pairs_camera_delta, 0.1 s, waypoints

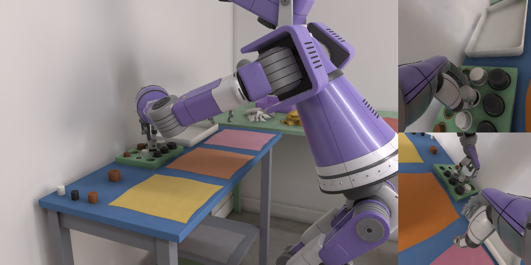R 87 -52 1492, 2 96 28, -100 3 -4, 50, tips 15 15 124, 23 79 125, 6 79 125, -10 40 66. L -179 34 1444, 3 96 28, 31 25 -92, 27, tips 15 -26 124, 24 -66 125, 7 -68 125, -10 -43 56. Base. Camera 484, -2 -96 -27

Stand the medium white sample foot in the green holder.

R: position x=-1 y=+0 z=+0 rotation rx=-0.1 ry=-0.3 rz=-0.2 grip=+1 thumb thumb_x=+0 thumb_y=+0 thumb_z=+0 index index_x=+0 index_y=+0 index_z=+0 ring ring_x=+0 ring_y=+0 ring_z=+0 | L: position x=-1 y=+6 z=+2 grip=-14 thumb thumb_x=+1 thumb_y=-11 thumb_z=-2 index index_x=-1 index_y=+6 index_z=-2 middle middle_x=+0 middle_y=+6 middle_z=-2 ring ring_x=+0 ring_y=+1 ring_z=+0 | base forward=+0 left=+0 turn_left=+0.0
